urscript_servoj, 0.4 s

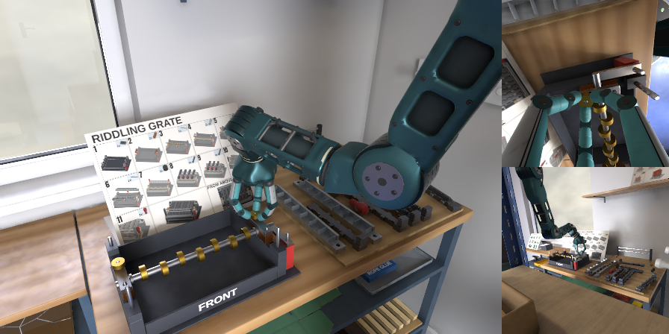R joints -39 11 85 -36 -78 -116, 428 203 108, 0 0 -100, -92 39 0, 17, tips 0 -16 151, 15 9 152, -15 9 152. Torso joints 839. Base. Camera -205 324 562, 87 -15 -46, -18 -98 -1
servoj([-0.6850, 0.1923, 1.4903, -0.6229, -1.3531, -2.0181])
rq_move(225)
set_thumb([0.000, -0.016, 0.151])
set_index([0.015, 0.009, 0.152])
set_middle([-0.015, 0.009, 0.152])
set_torso([0.839])
set_base([0.000, 0.000, 0.0000])

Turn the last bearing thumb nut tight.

servoj([-0.7065, 0.3148, 1.3160, -0.7004, -1.6772, -1.5352])
rq_move(251)
set_thumb([0.000, 0.004, 0.140])
set_index([-0.012, -0.006, 0.133])
set_middle([0.011, -0.007, 0.133])
set_base([0.000, 0.000, 0.0001])
